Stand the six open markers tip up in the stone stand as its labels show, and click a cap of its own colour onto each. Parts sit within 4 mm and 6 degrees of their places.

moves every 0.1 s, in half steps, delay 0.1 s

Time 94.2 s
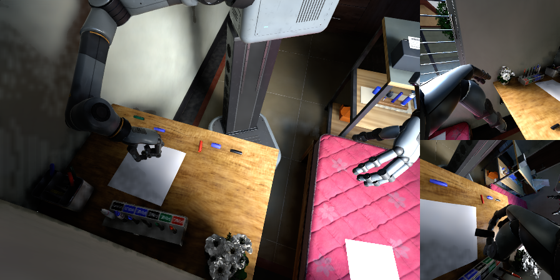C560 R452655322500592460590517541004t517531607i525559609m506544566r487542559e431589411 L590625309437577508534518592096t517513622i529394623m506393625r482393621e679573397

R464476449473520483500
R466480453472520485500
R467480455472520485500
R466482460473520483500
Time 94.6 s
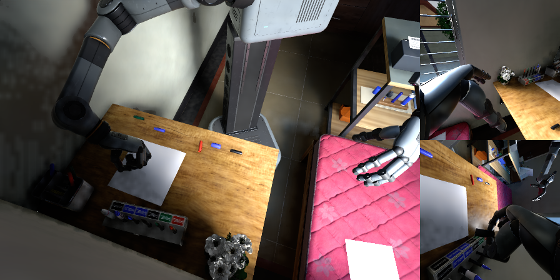C560 R445650310505581442597511524004t517531607i525559609m506544566r487542559e434596412 L590625309437577508534518592096t517513622i529394623m506393625r482393621e679573397

R467484462473520483500
R469488464473518483500
R469490464473518483500
R470490465471518482500
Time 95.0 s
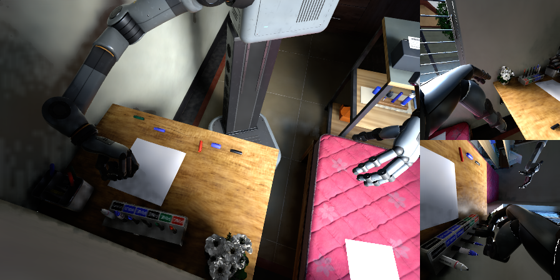C560 R437646300506567426600500508004t517531607i525559609m506544566r487542559e437605412 L590625309437577508534518592096t517513622i529394623m506393625r482393621e679573397

R473492468471518482500
R473494468473520483500t501503500i500497499m500500501r500499501
R474494470473520483500
R474498470471518482500m500500502r500499502
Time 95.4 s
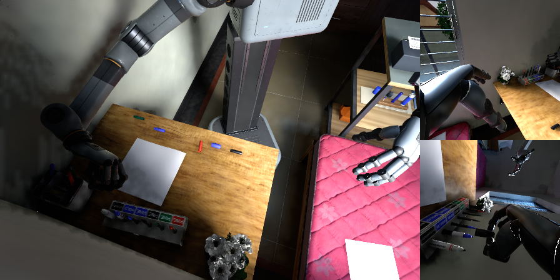C560 R431643292503550414599486496004t517531607i525559609m506544566r487542559e443615409 L590625309437577508534518592096t517513622i529394623m506393625r482393621e679573397

R477502469471518482500
R479506470476518482500
R482512472481514488500t501503498
R487514475488508493500t500503499
